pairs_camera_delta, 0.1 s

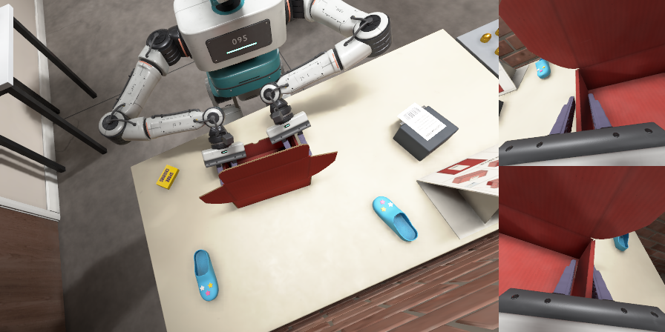R -49 97 880, 22 95 24, -94 27 -20, 30. L 183 4 871, 45 87 21, -89 41 20, 33. Base. Camera 1673, -17 -39 -91

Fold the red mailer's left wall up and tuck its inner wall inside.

R: position x=-2 y=+10 z=+15 rotation rx=-2.9 ry=-0.5 rz=+0.1 | L: position x=+19 y=+7 z=+22 rotation rx=+0.2 ry=+3.3 rz=-2.6 grip=-2 | base forward=+0 left=+0 turn_left=+0.0
